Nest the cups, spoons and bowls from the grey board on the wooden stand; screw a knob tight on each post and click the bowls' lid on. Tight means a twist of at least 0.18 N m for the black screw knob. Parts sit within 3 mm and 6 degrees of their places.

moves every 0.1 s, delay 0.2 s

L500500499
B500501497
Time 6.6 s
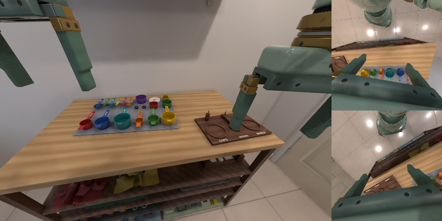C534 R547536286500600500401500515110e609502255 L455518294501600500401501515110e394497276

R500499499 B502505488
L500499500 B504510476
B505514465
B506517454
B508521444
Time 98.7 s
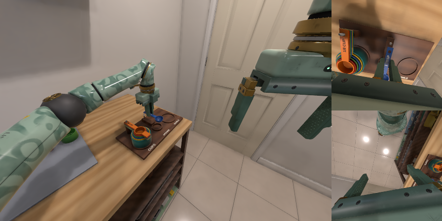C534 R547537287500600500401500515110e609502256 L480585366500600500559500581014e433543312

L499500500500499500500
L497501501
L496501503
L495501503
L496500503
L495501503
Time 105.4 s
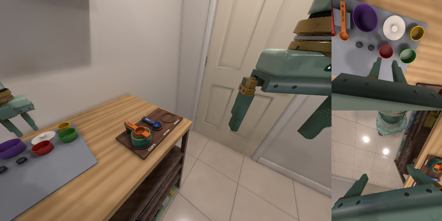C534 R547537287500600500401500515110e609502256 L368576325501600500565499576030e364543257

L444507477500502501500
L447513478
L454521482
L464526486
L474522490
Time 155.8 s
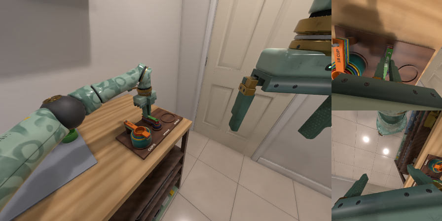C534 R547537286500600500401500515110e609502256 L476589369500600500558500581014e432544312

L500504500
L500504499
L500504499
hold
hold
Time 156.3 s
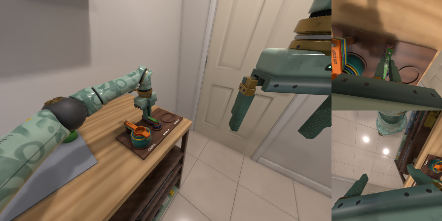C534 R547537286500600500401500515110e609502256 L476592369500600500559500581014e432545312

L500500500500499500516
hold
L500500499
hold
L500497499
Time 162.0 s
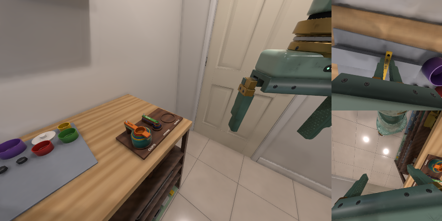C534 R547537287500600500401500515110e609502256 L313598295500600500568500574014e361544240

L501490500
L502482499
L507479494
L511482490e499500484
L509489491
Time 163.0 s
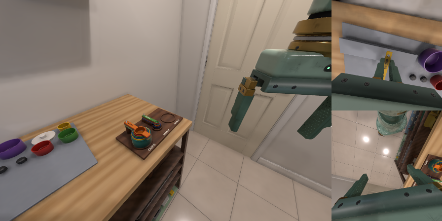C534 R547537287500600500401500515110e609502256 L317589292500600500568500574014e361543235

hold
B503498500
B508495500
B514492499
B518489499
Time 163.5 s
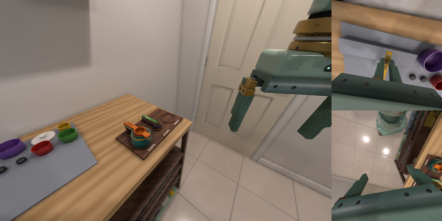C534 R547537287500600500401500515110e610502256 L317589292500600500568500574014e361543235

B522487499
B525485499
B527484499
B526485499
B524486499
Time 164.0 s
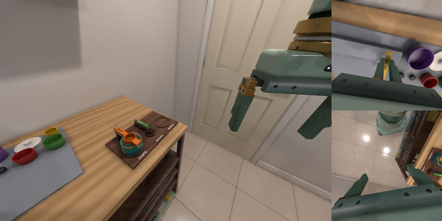C534 R547537287500600500401500515110e608502255 L317589292500600500568500574014e360543234

B521487500
B518489500
B513492499
B507496499
hold
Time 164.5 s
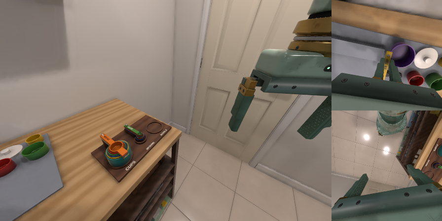C534 R547537287500600500401500515110e609502255 L317589292500600500568500574014e361543234

hold
hold
hold
L506487502
L514475504
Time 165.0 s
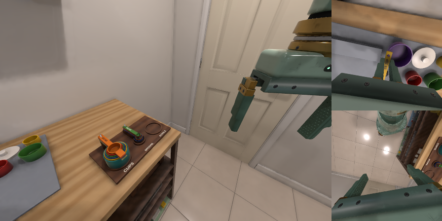C534 R547537287500600500401500515110e609502256 L317589292500600500568500574014e361543235

L528469509
L541469515
L552479520499499500500
L559492522500498499500
L560499522500497498500
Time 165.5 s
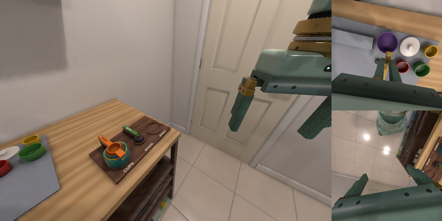C534 R547537287500600500401500515110e609502256 L334575298499600500567501574014e361540234

L561500522
L562500523500498499500
L561500523500497499500
L562500523500497499500
L561500523500498499500
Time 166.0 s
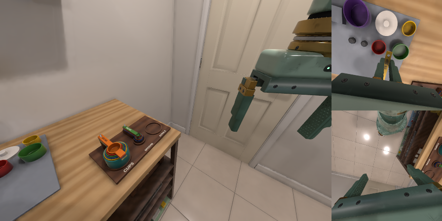C534 R547537287500600500401500515110e609502256 L363575309499600500564500577014e361541239

L561500523500498499500
L562500523500498499500
L561500523500498499500e514501545
L560500523500498500500
L561499524500498500500
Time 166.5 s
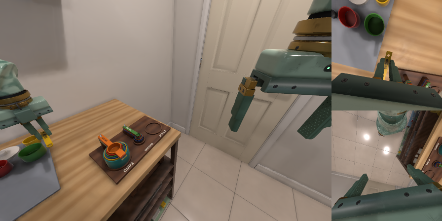C534 R547537287500600500401500515110e609502256 L395575322500600500560500580014e365543258

L560500523500498499500
L560501523501498499500
L561502523e535497543
L561502523e538493540
L559503523
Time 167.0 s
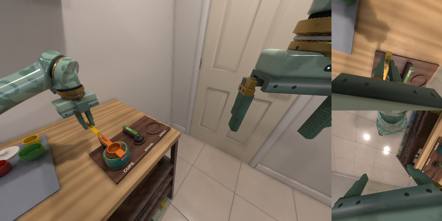C534 R547537287500600500401500515110e609502256 L428575334500600500557500582014e378544283

L552509520
L543516516500500499500
L529519511
L516518506
L506511503
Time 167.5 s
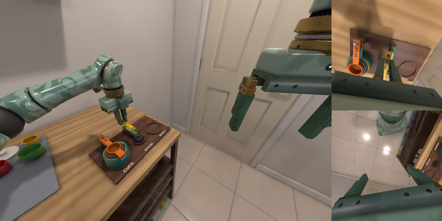C534 R547537286500600500401500515110e609502255 L455580344500600499557501582014e399543301

L502505501
hold
hold
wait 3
L497501502
L494502504
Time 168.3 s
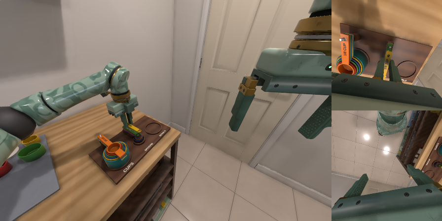C534 R547537286500600500401500515110e609502256 L458584346500600500557500582014e402547303

L492503505
L493503505
L496503503
L499503500
L500505499
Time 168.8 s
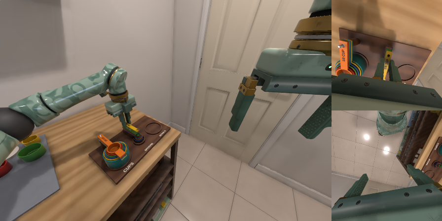C534 R547537286500600500401500515110e609502255 L455586348500600500557500582014e401547302

L500507499
L500506500
L500503500
hold
hold
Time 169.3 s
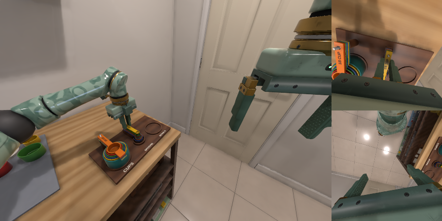C534 R547537286500600500401500515110e609502255 L455589348500600500557500582014e401549302

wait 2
L500500499500501500500
L500501499
L500503499
L500504499
L500504499
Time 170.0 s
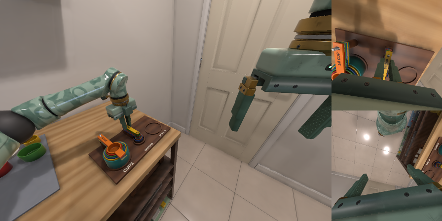C534 R547537286500600500401500515110e609502256 L455590348500600500558500582014e401550302

hold
L500501500
hold
hold
L500500500500500500516
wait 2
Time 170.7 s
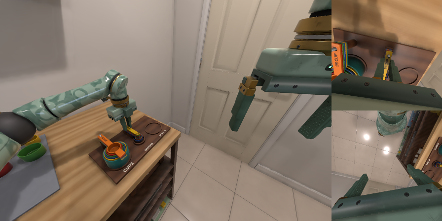C534 R547537287500600500401500515110e609502256 L455591348500600500558500582014e401550302

hold
L500492499
L500480499
L493469496
L479462492
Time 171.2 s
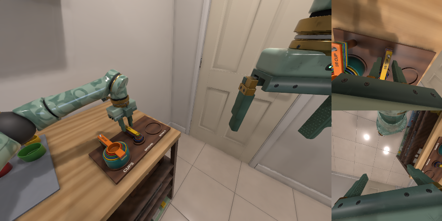C534 R547537286500600500401500515110e609502255 L455590348500600500558500582030e401550302

L463469487
L450485482
L442498479500500500507
L439501478500499500500
L439500478
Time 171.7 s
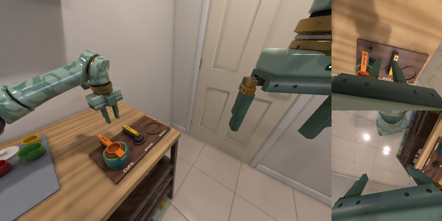C534 R547537286500600500401500515110e609502256 L441576343500600500558500582030e390541295

L440500478499499501500
L440501478499498501500
L439501479
L439500479500499500500
L439500478500499501500
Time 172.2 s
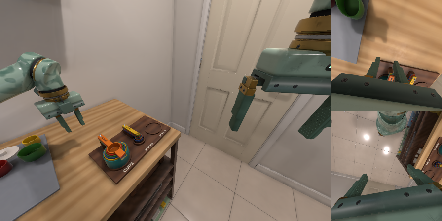C534 R547537286500600500401500515110e609502255 L405576331500600500556499583037e369542268

L440501478500498501500
L439501479
L439500479500498501500
L439500479
L440500479500499501500
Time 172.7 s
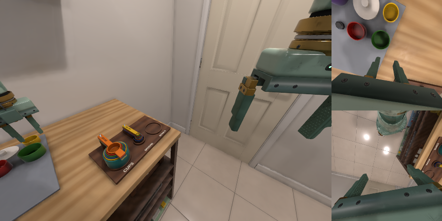C534 R547537286500600500401500515110e609502256 L375576320501600501554499584037e363543252

L438500479500498501500
L438503479
L440508480
L446515482500499501500
L454523484
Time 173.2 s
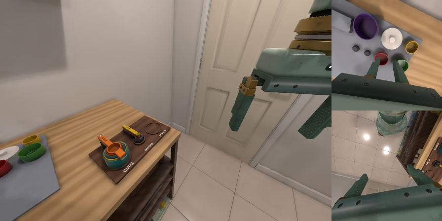C534 R547537286500600500401500515110e609502256 L340578308501600501552499586037e361543242

L465525488
L475520492
L485512495
L493505498
hold
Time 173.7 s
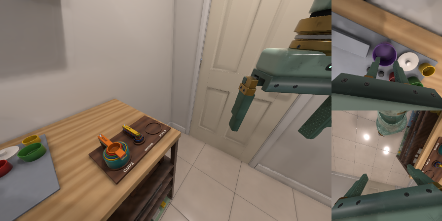C534 R547537286500600500401500515110e609502256 L321588302501600500551499586037e362543242

hold
hold
hold
L501505499
L503510499499500499500
L502513499
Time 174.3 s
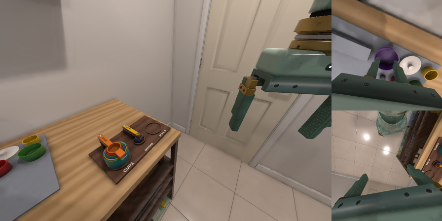C534 R547537286500600500401500515110e609502256 L319589301500600501551500586037e361544242

L501513500500500500500
L500510500
L500507499
L500504499
L500502500500500500517
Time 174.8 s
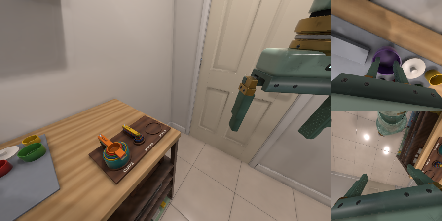C534 R547537286500600500401500515110e609502256 L320595301500600500551500586037e361544242

L501500500
hold
L500498499
L500497500
L500488500
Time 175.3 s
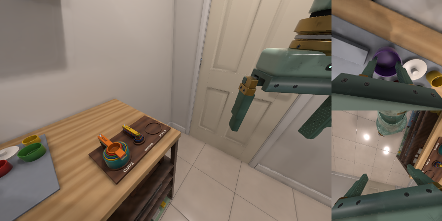C534 R547537286500600500401500515110e609502256 L320597301500600500551500586051e361544242

L500479500
L500472499
L500471499
L500481500
L500493500
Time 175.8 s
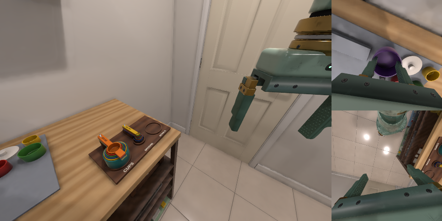C534 R547537286500600500401500515110e609502256 L320587301500600500551500586051e362543243

hold
hold
hold
L506488501
L513477504
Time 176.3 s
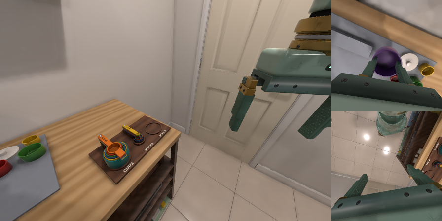C534 R547537286500600500401500515110e609502256 L320584301500600500551500586051e362542244

L526469508501500501500
L538469512e500492499
L548478516e501490497
L555491518e500491501
L558498519499501499500e501497505
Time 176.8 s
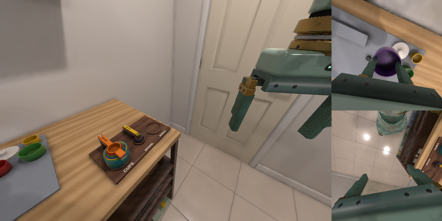C534 R547537287500600500401500515110e609502256 L335571307499600501551500586051e362539243

L559499519
L559501519500501499500
L560500519500501499500
L559500519500501499500
L559500520500501499500
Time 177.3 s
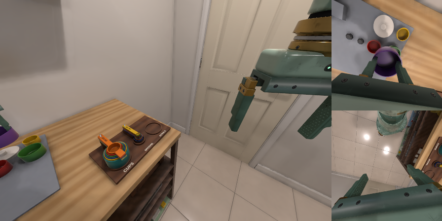C534 R547537287500600500401500515110e609502256 L366570317499600500552500585051e363541249

L559500520500501499500e510511537
L558500519500501499500e513503537
L558499519e515499536
L558499519500501499500e519495538
L558500520500502499500e521492537
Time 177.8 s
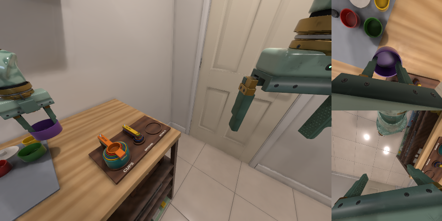C534 R547537286500600500401500515110e609502255 L398570327499600500553500585051e369545268

L558500520e523489535
L558500519e528487537
L557499519500501499500e530487534
L558500520
L558501519501501499500
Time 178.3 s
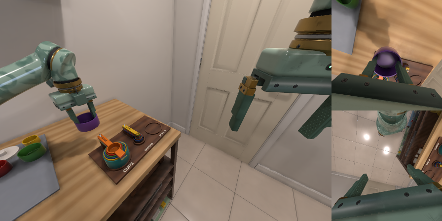C534 R547537286500600500401500515110e609502255 L426570337499600500555501584051e379540284

L558505519
L557507520500501499500
L556509520500502499500
L558512520
L557516519
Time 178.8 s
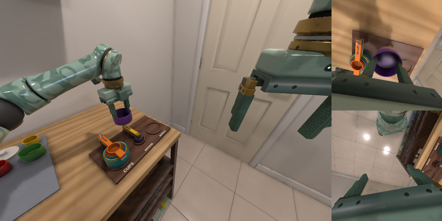C534 R547537287500600500401500515110e609502256 L460573349499600499557501582051e406538304

L553520518
L541528514
L527533509
L514530505
L507523503
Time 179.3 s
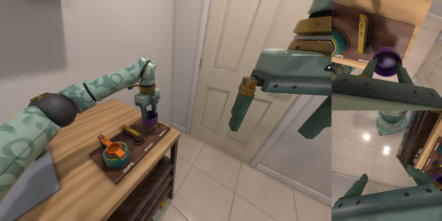C534 R547537287500600500401500515110e609502256 L482583356499600499557501582051e427542311

L502513501
L501505500
L500501500
hold
hold
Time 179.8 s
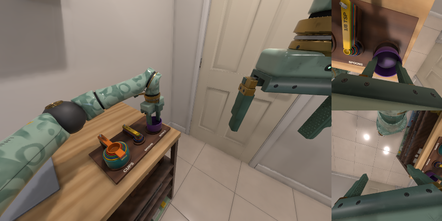C534 R547537287500600500401500515110e609502256 L485592357500600500557500582051e431548311

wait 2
L499500500
L497501500
L496501501
L496501501500501500500
L497502501
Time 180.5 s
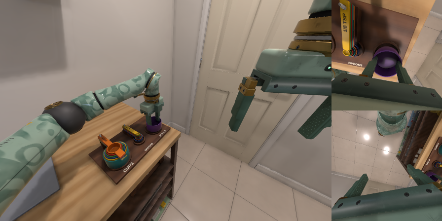C534 R547537287500600500401500515110e609502256 L484592358500600500557500582051e430549311

L498503500
L499503500
L499503499
L500504499
L500504500
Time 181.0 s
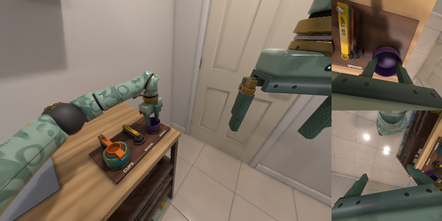C534 R547537287500600500401500515110e609502256 L483594358500600500558500581051e429550311

L500503500
hold
hold
L500500499500500500490
L500500499500500500490
L500499499500500500497
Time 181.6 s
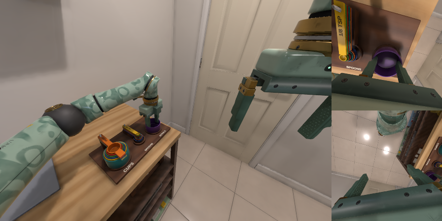C534 R547537287500600500401500515110e609502256 L483596358500600500558500581051e429550311

hold
L500497500
L500492500
L500486499
L500480499
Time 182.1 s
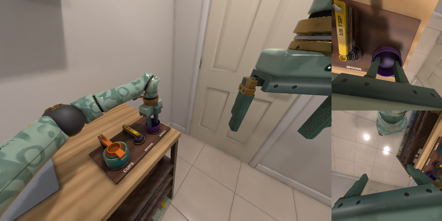C534 R547537287500600500401500515110e609502256 L483595358500600500558500581038e429550311

L499475499e502488501
L499470499
L489470496
L471474490
L455482485500500500490
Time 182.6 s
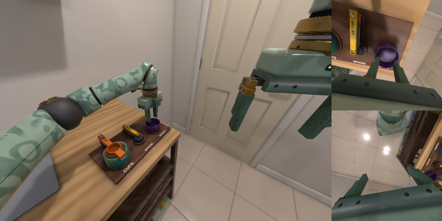C534 R547537286500600500401500515110e609502255 L483584358500600500558500581038e430544311

L446491482
L443498481
L442501480
L443501480
L442501480
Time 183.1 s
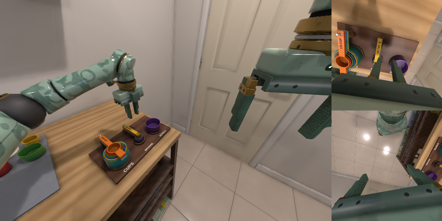C534 R547537286500600500401500515110e609502255 L457576350500600501558499581028e402541302

L442501481
L442501481
L443501481
L442501480
L443501480
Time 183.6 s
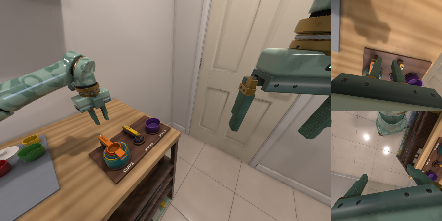C534 R547537286500600500401500515110e609502256 L430576341500600501558499581028e383541288

L442500480
L443500481
L443501482
L443505482
L445512482
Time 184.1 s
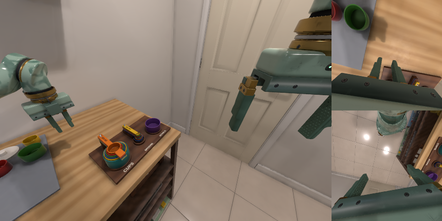C534 R547537286500600500401500515110e609502256 L399577331501600500558499581028e369542268

L451519484
L460524487
L471523490
L480518493
L488511496
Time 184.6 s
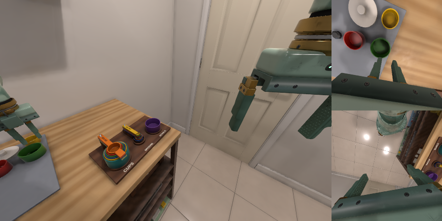C534 R547537286500600500401500515110e609502256 L372585322501600500558500581028e363544252

L494505498
hold
hold
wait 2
L501505500
L502510500
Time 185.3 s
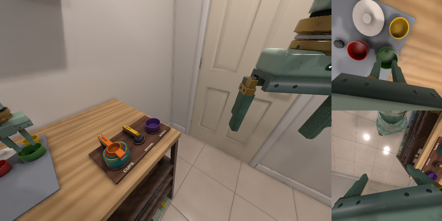C534 R547537286500600500401500515110e609502256 L365590320500600500558500581028e362544248

L502512499501500499500
L501512499
L500510499
L500507500
L500504500
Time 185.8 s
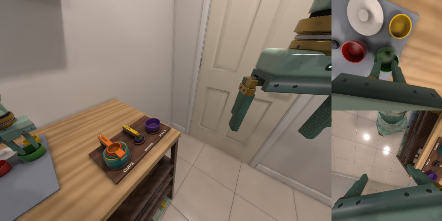C534 R547537286500600500401500515110e609502256 L366596320501600501558499581028e362545248

L500502500500500500517
L500500499
L500498499
hold
L500497500
